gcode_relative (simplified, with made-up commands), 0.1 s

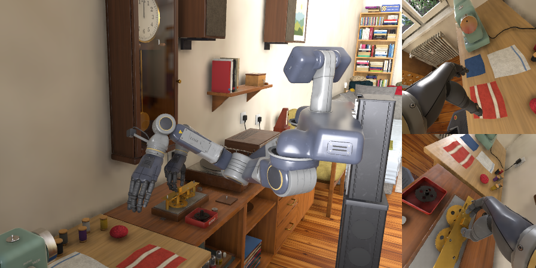R 601 -234 111, -3 -11 -99, 20 97 -11, 39, tips 15 22 124, 24 77 126, 6 73 126, -10 40 66, -21 39 59. L 533 210 248, 12 -11 -99, 3 -99 11, 96, tips 15 12 123, 21 -106 124, 4 -106 125, -13 -107 122, -28 -104 102. Base. Camera -1 1128 709, 34 -91 -24, -94 -35 2

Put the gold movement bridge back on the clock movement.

T1 G91 G1 X-10.4 Y-1.7 Z5.3 A0.9 B-1.6 C-4.9 S36.7
T1 M100 (index) -0.1 -2.1 -0.6
